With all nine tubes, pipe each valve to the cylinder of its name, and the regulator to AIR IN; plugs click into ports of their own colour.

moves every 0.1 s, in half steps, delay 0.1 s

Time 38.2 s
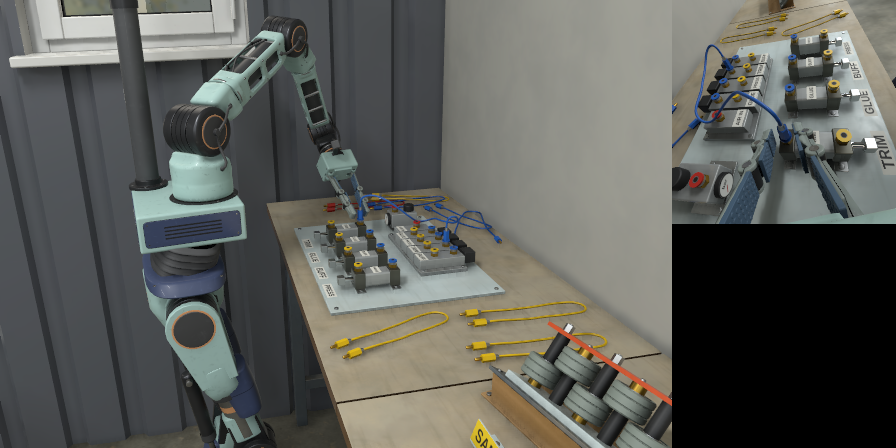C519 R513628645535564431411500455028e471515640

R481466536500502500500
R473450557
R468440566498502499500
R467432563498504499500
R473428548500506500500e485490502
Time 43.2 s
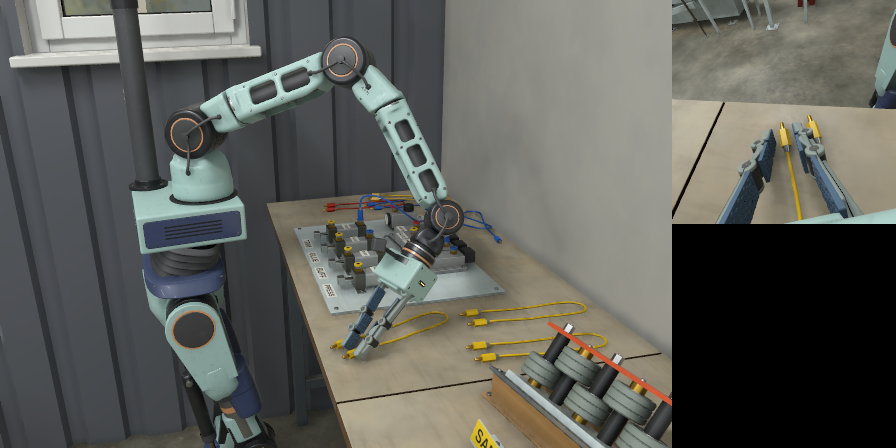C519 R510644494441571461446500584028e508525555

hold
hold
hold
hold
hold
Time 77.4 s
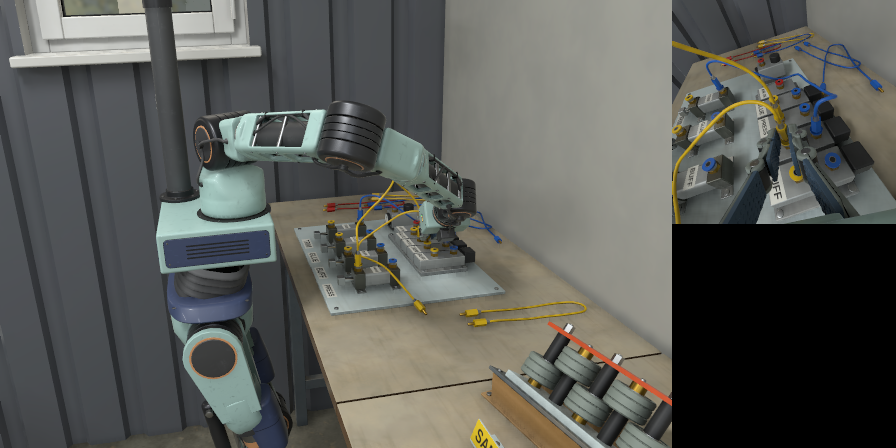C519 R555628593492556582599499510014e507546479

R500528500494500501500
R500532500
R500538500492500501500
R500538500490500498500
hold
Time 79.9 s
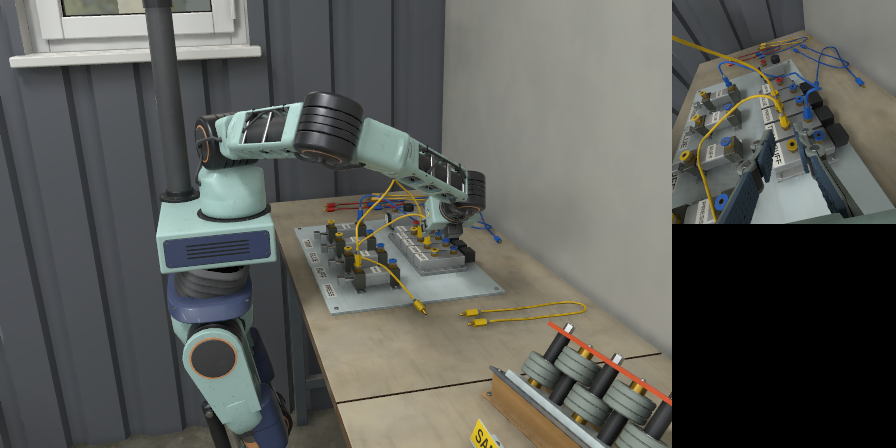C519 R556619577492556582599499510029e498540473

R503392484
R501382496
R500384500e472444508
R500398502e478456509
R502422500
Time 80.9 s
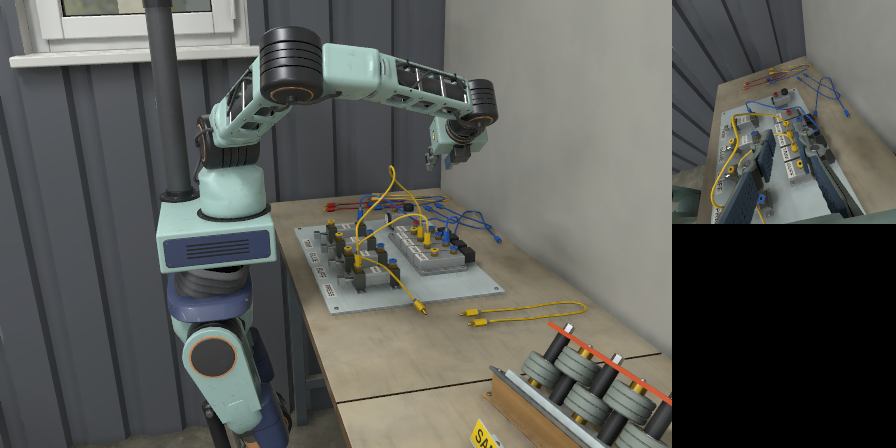C519 R557579572492556582599499510029e486519475

B493496500
B482490500
B469482500
B458476500
B450472499
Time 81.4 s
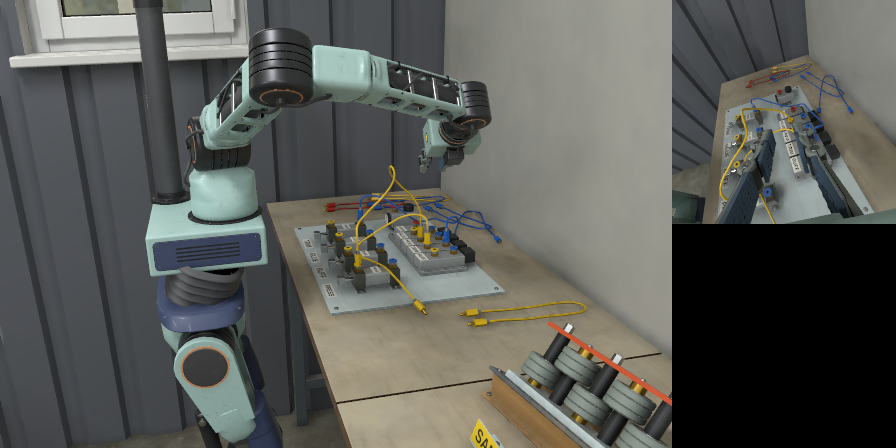C519 R551579567492556582599499510029e481519469

B449472499
B450472500
B456475500
B465480500
B476486500
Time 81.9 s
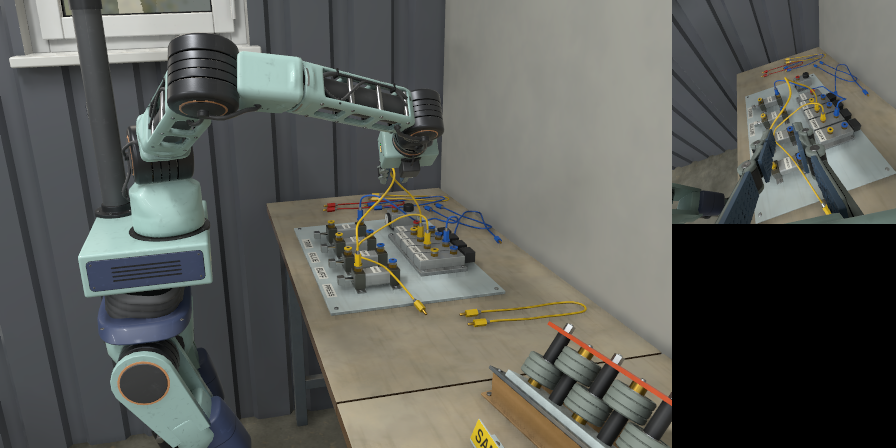C519 R528579546492556583599499510029e458519449

B489494500
hold
hold
hold
hold
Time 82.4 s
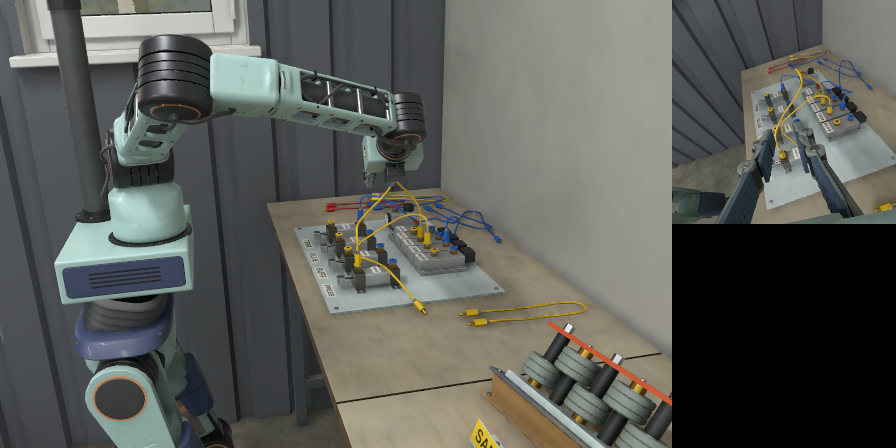C519 R523579542492556583599499510029e452519444

hold
hold
R504510501488496498500
R508522501472492498500
R513534506460490496500
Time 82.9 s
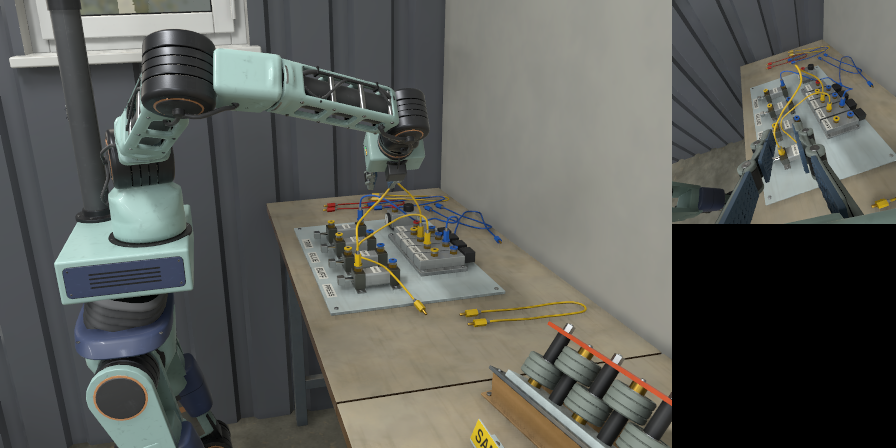C519 R523581542491561579599499512029e453518446

R515540506453488492500
R515544504447486491500
R515544506445486489500
R515546508447486488500
R513546506448486486500
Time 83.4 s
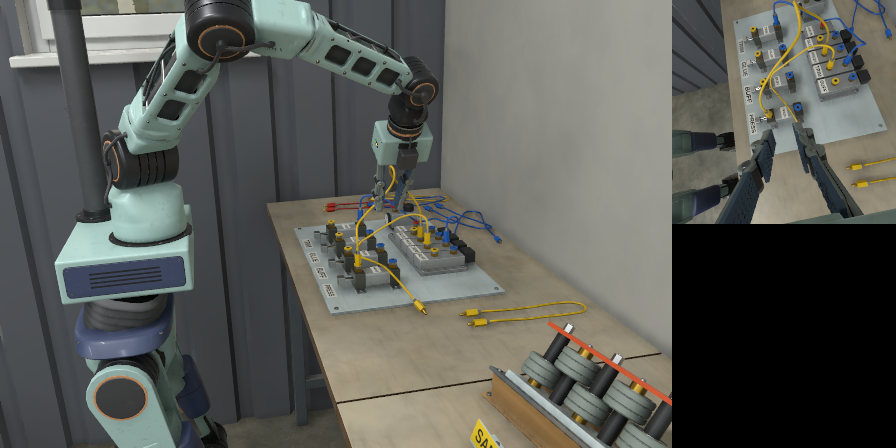C519 R527592543489590543597500524029e463501467

R513548506448486484500
R513548508448486484500
R511550506448486482500
R511550508449484480500e529494600
R509552507451484478500
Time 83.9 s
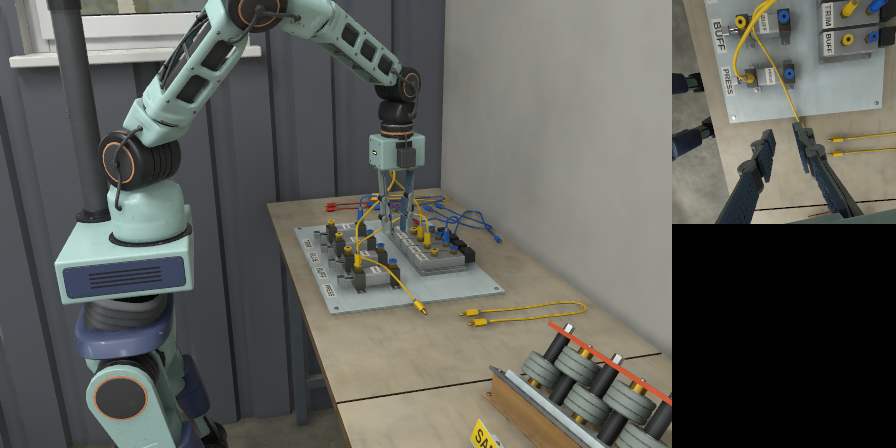C519 R531605545502600495593500537029e471493494

R509554506451486478500
R508556503453486478500
R508556503459488479500
R506554499470490483500
R503546496482494489500
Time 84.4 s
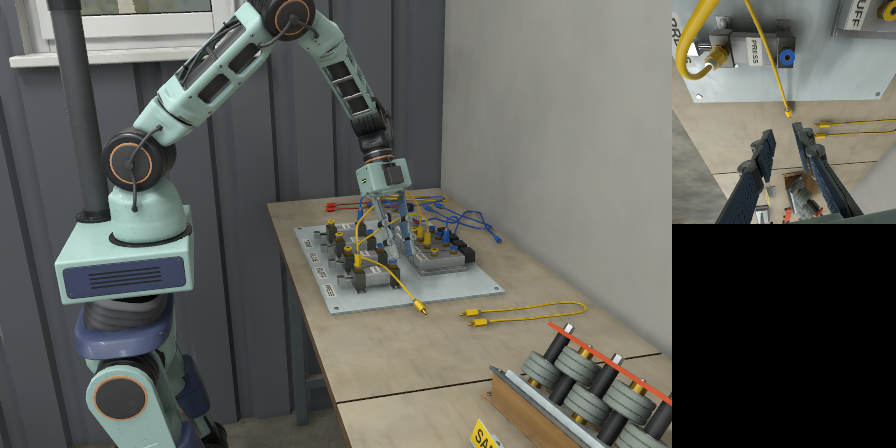C519 R534619547523588458587500549029e480498521

R501526496
R500510498
hold
R498500500
R500502498
R508518489
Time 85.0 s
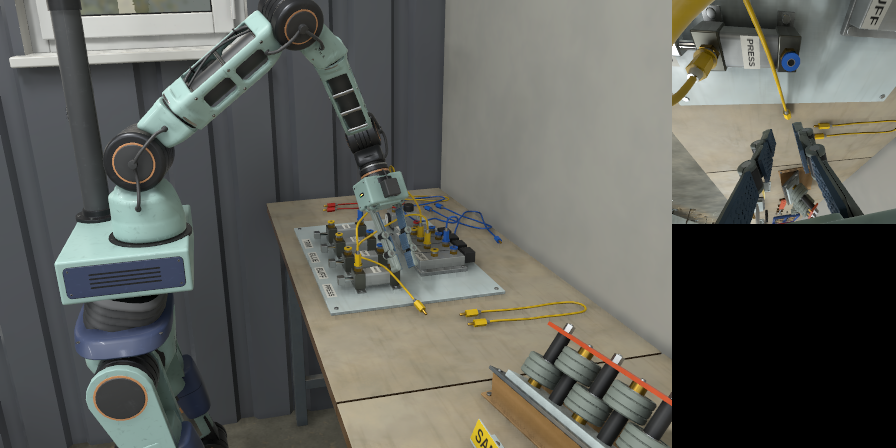C519 R534624546527584454586500550029e483502527

R516536478e522524491
R523548469498500500500e528534490
R526556466
R523552471
R518542479
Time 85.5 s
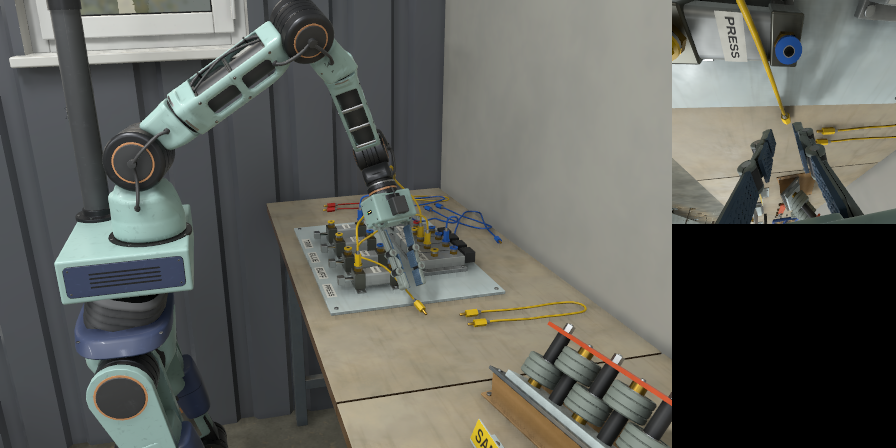C519 R539634540527584453587501550029e488509525

R510532487
R506524491
hold
R500504500
hold
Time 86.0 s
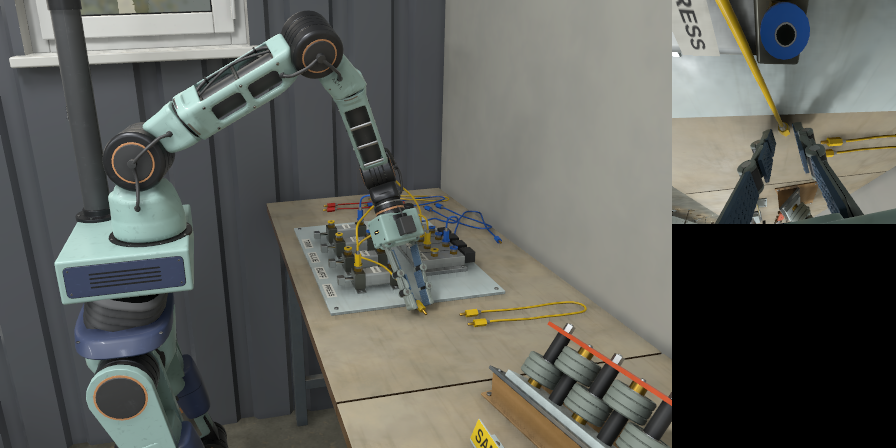C519 R541642537527584453587501550029e492514525

R500500500500500500472
hold
hold
hold
hold
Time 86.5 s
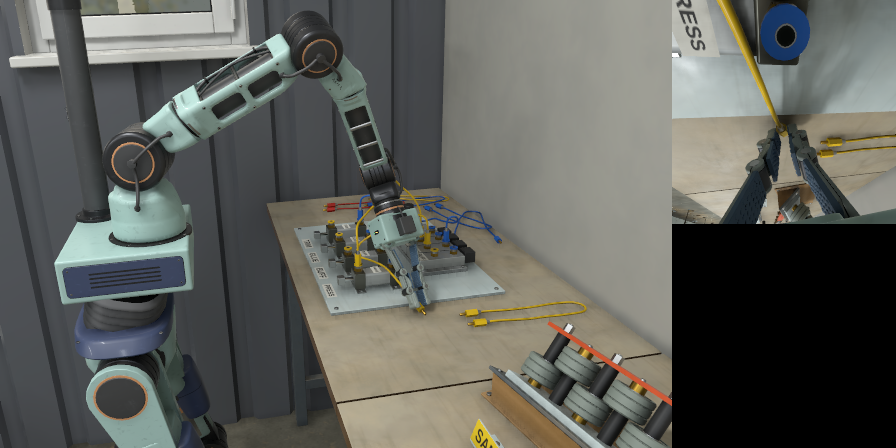C519 R541642537527584453586500550014e492514525

hold
hold
hold
R500478502
R499450504504502501500
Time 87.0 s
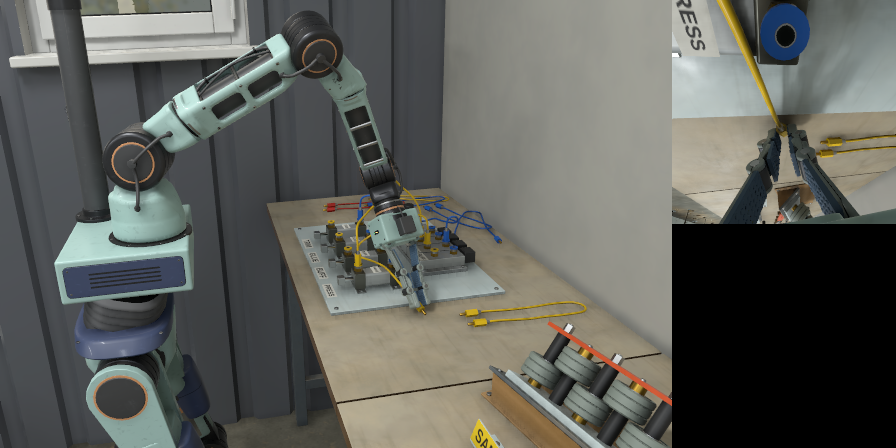C519 R541641537527584453587500550013e492514525

R496420512508508503500
R495398517513512508500e461442463
R494384525517514509500e456442457
R492378525519516509500e454446460
R492376527518518511500
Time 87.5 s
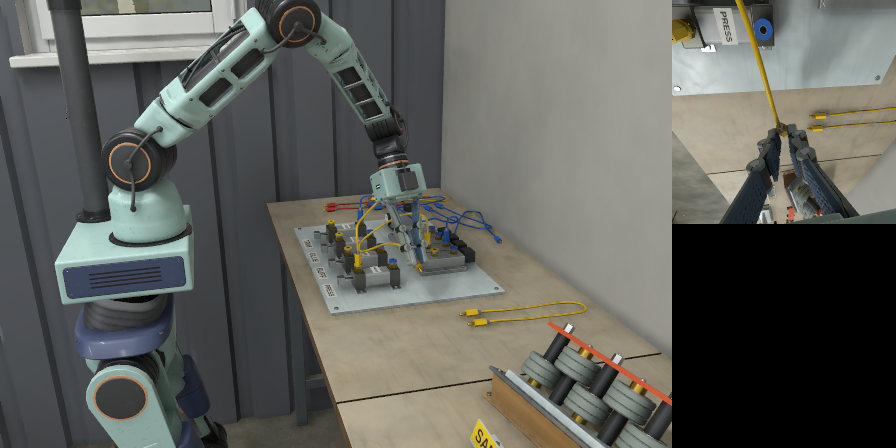C519 R540616541520590460591499543013e483501518

R491376533520518511500
R483388546521518509500
R476402559521518507500
R468420576523520508500
R461432591527522508500e484486501
